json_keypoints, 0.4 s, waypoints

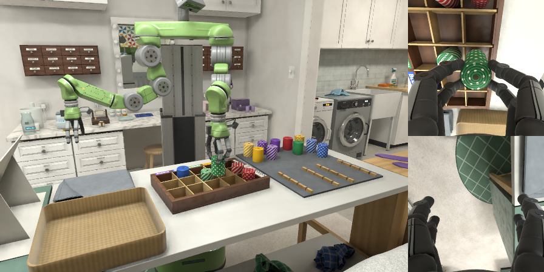R 178 -558 176, 0 0 -100, 100 1 0, 126, tips 18 -74 147, 18 74 147, -18 74 147, -18 -74 147. L 589 58 160, -1 1 -100, 97 26 -1, 35, tips 18 25 146, 18 -25 146, -18 -25 146, -18 25 146. Base. Camera 1569 -197 535, -94 19 -27, 20 98 -1
{"right": {"points": [178.4, -558.5, 296.1, 105.1, -559.2, 176.2, 251.2, -557.1, 175.9], "thumb": [18.4, -73.9, 146.7], "index": [18.4, 73.7, 146.7], "middle": [-18.4, 73.7, 146.7], "ring": [-18.4, -73.7, 146.7]}, "left": {"points": [589.9, 56.7, 279.7, 615.4, 64.8, 159.5, 562.5, 50.4, 159.8], "thumb": [18.5, 25.5, 145.9], "index": [18.4, -25.4, 145.8], "middle": [-18.4, -25.2, 145.9], "ring": [-18.4, 25.4, 146.1]}, "base": [0.0, 0.0, 0.000]}

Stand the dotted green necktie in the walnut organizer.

{"right": {"points": [177.9, -558.0, 296.4, 104.7, -558.8, 176.5, 250.8, -556.7, 176.3], "thumb": [18.4, -73.8, 146.7], "index": [18.4, 73.6, 146.7], "middle": [-18.4, 73.6, 146.7], "ring": [-18.4, -73.6, 146.7]}, "left": {"points": [595.9, 48.0, 269.3, 615.6, 53.5, 149.4, 576.7, 42.9, 149.3], "thumb": [18.5, 17.7, 143.8], "index": [18.4, -14.0, 142.6], "middle": [-18.4, -13.8, 142.8], "ring": [-18.4, 13.5, 142.8]}}
